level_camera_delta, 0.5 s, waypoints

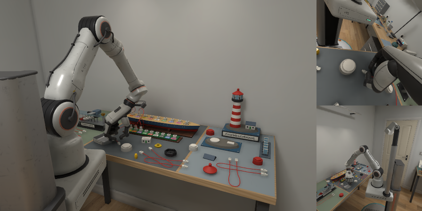R -226 513 1076, -1 100 1, -90 0 -43, 3, tips 25 49 155, 25 85 157, 9 62 105, -14 57 94, -30 55 85. Base. Camera 534, -1 29 96, 100 2 0

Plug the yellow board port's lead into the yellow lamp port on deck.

R503525498501500500499t500500500i500500500m500500499r500500500l500500500 B500499500
